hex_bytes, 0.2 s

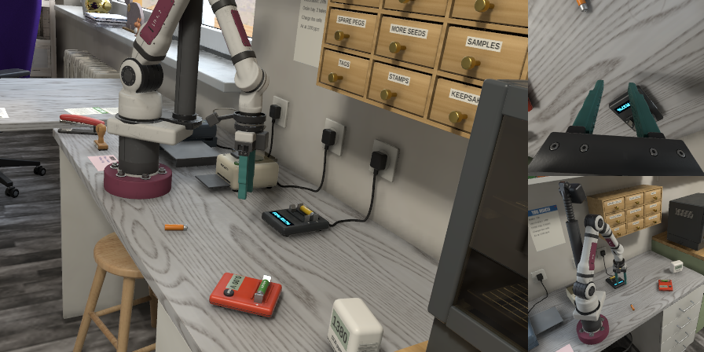R 5 423 1095, 5 100 -3, 25 2 97, 40. Camera 517, 4 33 94, 99 -11 0

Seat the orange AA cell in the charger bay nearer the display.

A226CF85D88D9444FF800
